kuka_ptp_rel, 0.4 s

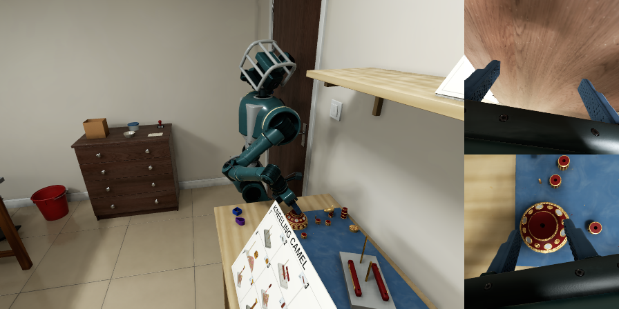R joints -50 -5 95 127 -92 101 -65, 15 -473 99, 54 6 -84, 13 -99 1, 60. L joints 142 -7 64 139 79 103 -129, 213 456 408, 82 16 -55, 17 -98 -3, 110. Torso joints 411. Base. Camera -394 -1270 733, 17 89 -41, 98 -20 -3

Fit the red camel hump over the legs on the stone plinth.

R: PTP_REL {A1 1.88, A2 -0.92, A3 -3.91, A4 -0.78, A5 -4.13, A6 -2.27, A7 -1.68}
R: GRIP(19.8)
L: PTP_REL {A1 0.03, A2 0.06, A3 0.01, A4 -0.01, A5 -0.01, A6 0.00, A7 -0.05}
